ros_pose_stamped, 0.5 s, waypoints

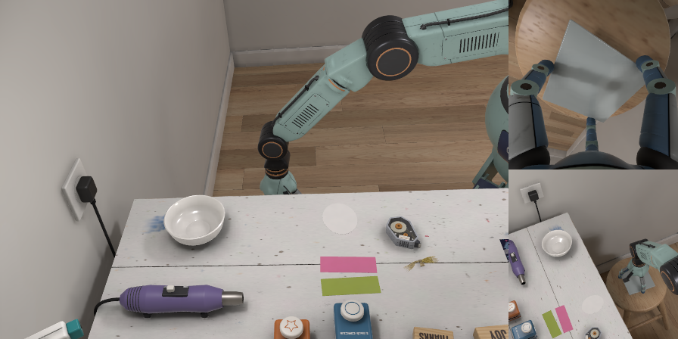R 405 -444 501, 0 0 -100, 66 -75 0, 136, tips 0 -71 149, 68 35 148, -71 36 147. Camera 1051 315 1512, -46 -61 -65, -74 66 -9
pose: {position: {x: 0.4051, y: -0.4436, z: 0.5014}, orientation: {x: -0.936, y: -0.352, z: 0.001, w: 0.000}}
gripper: {position: 0.1357}
thumb: {thumb_x: 0.0000, thumb_y: -0.0713, thumb_z: 0.1490}
index: {index_x: 0.0683, index_y: 0.0352, index_z: 0.1481}
middle: {middle_x: -0.0711, middle_y: 0.0355, middle_z: 0.1469}

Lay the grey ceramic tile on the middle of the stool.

pose: {position: {x: 0.4053, y: -0.4444, z: 0.4879}, orientation: {x: -0.936, y: -0.352, z: 0.000, w: -0.002}}
gripper: {position: 0.1207}
thumb: {thumb_x: -0.0010, thumb_y: -0.0602, thumb_z: 0.1511}
index: {index_x: 0.0243, index_y: 0.0242, index_z: 0.1520}
middle: {middle_x: -0.0272, middle_y: 0.0244, middle_z: 0.1509}
